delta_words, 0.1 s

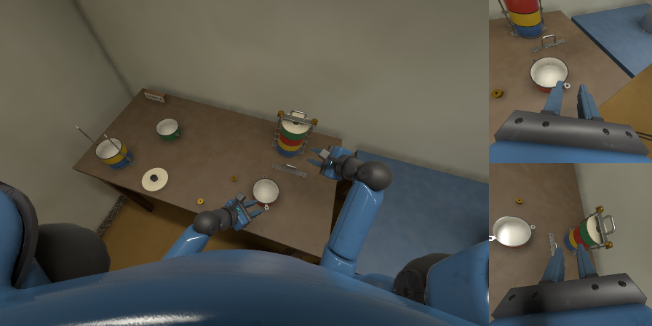R 239 588 368, -35 66 67, 28 -61 74, 26. L 41 730 229, 69 60 40, 50 0 -86, 30. Base. Camera 1617, 0 87 50, 100 0 0

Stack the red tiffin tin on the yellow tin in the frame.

R left 3 away 1 tipaway 0 L left 3 away 1 tipaway 0 B501502500
